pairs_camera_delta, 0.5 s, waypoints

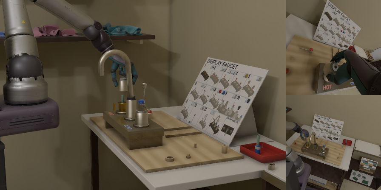R -75 -45 1679, 0 98 20, 100 2 -6, 38, tips 15 18 124, 24 72 125, 6 71 125, -10 41 57, -22 41 51. Base. Camera 479, 0 -98 -20

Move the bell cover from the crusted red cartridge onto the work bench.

position x=+6 y=+83 z=+97 rotation rx=+0.2 ry=+0.1 rz=-0.4 grip=-14 thumb thumb_x=+1 thumb_y=+17 thumb_z=-3 index index_x=-1 index_y=-9 index_z=-2 middle middle_x=+0 middle_y=-9 middle_z=-3 ring ring_x=+0 ring_y=+3 ring_z=-2 little little_x=+0 little_y=+0 little_z=+0 | base forward=+0 left=+0 turn_left=+0.0
